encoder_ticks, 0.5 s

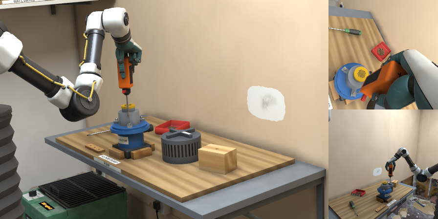R joints 36 25 111 34 -107 4, 522 -314 328, -1 3 -100, 99 17 -1, 35, tips 16 21 124, 23 71 125, 6 71 126, -10 43 56, -22 42 51. Torso joints 449. Base. Camera -1112 -1277 640, 87 44 -23, 43 -90 -7
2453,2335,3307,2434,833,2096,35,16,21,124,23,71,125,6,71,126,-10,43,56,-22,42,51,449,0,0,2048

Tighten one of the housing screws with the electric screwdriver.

2450,2330,3305,2425,839,2089,21,19,63,107,22,49,118,5,50,117,-11,42,56,-22,42,51,449,0,0,2048
